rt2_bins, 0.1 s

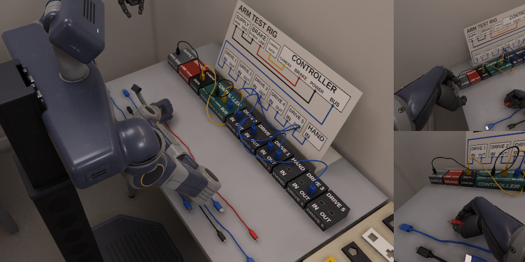R 334 242 14, -2 67 -74, 100 1 -1, 0, tips 16 35 124, 17 57 126, 6 43 73, -10 40 65, -21 39 58. L 379 441 312, 0 -35 -94, -100 -1 0, 15, tips 15 -26 124, 15 -68 126, 7 -44 74, -10 -40 66, -21 -39 59. Base. Camera -115 -774 1117, 35 57 -74, 85 -53 0

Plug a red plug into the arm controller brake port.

0 128 128 128 128 128 128 255 128 128 128 128 128 128 128 128 127 128 128 127 128 128 127 128 128 128 128 128 128 216 128 128 128 128 128 128 128 128 128 128 128 128 128 128 128 128 128 128
